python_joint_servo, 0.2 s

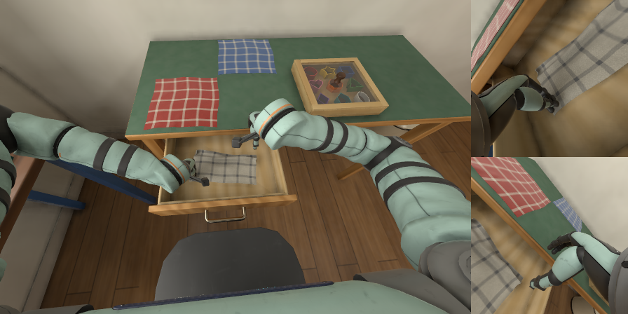R joints 60 42 -48 131 79 -134 125, 460 -93 845, 1 0 -100, 100 0 1, 64, tips 13 1 105, 18 78 105, 3 78 105. L joints 88 50 -107 127 58 -84 139, 394 116 700, -21 0 -98, -98 0 21, 0, tips 12 -45 102, 18 -39 104, 3 -37 105. Torso joints 163. Base. Head -5 50. Camera 186 -7 1256, 45 -6 -89, -9 -100 2
right.servo_j([1.041, 0.727, -0.841, 2.287, 1.385, -2.341, 2.186])
right.gripper.move(0.064)
right.move_thumb(0.013, 0.001, 0.105)
right.move_index(0.018, 0.078, 0.105)
right.move_middle(0.003, 0.078, 0.105)
left.servo_j([1.529, 0.866, -1.870, 2.212, 1.015, -1.462, 2.427])
left.gripper.move(0.000)
left.move_thumb(0.012, -0.045, 0.102)
left.move_index(0.018, -0.039, 0.104)
left.move_middle(0.003, -0.037, 0.105)
torso.move(0.163)
base.move(0.000, 0.000, 0.000)
head.move(-0.088, 0.872)

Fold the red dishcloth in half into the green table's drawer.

right.gripper.move(0.065)
left.servo_j([1.547, 0.905, -1.865, 2.252, 1.018, -1.475, 2.428])
left.move_thumb(0.014, -0.048, 0.099)
left.move_index(0.017, -0.036, 0.101)
left.move_middle(0.003, -0.040, 0.103)
